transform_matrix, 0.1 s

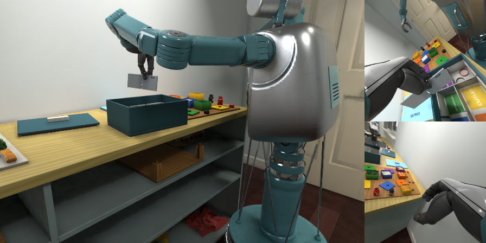R 499 -372 1042, -5 32 -95, 81 57 15, 48, tips 15 15 124, 21 78 126, 4 78 125. L 466 405 991, 1 -6 -100, -12 99 -7, 0, tips 15 -42 123, 24 -53 126, 7 -54 125. Base. Camera -266 1022 1068, 63 -73 -27, -75 -66 2
right matrix: -0.585 0.809 -0.050 0.499 0.758 0.568 0.323 -0.372 0.290 0.150 -0.945 1.042; gripper: 0.048; thumb: 0.015 0.015 0.124; index: 0.021 0.078 0.126; middle: 0.004 0.078 0.125
left matrix: -0.992 -0.123 0.014 0.466 -0.123 0.990 -0.064 0.405 -0.006 -0.065 -0.998 0.991; gripper: 0.000; thumb: 0.015 -0.042 0.123; index: 0.024 -0.053 0.126; middle: 0.007 -0.054 0.125
base: 0.000 0.000 0.000

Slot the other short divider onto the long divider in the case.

right matrix: -0.585 0.809 -0.051 0.499 0.758 0.568 0.322 -0.372 0.289 0.150 -0.945 1.042; thumb: 0.016 0.015 0.124; middle: 0.004 0.079 0.125
left matrix: -1.000 0.028 -0.003 0.437 0.028 0.998 -0.059 0.442 0.001 -0.059 -0.998 0.989; thumb: 0.024 -0.088 0.090; index: 0.016 -0.026 0.111; middle: 0.004 -0.029 0.109
